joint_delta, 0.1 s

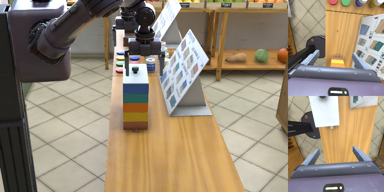R joints 143 40 -122 123 -73 35 86, 395 -160 291, 1 0 -100, 99 -15 1, 110. L joints 141 58 -130 121 -82 23 -134, 407 278 247, 0 0 -100, 99 -15 0, 110. Torso joints 771. Base. Camera 137 -1403 840, 18 87 -45, 98 -20 2

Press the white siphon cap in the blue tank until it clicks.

done
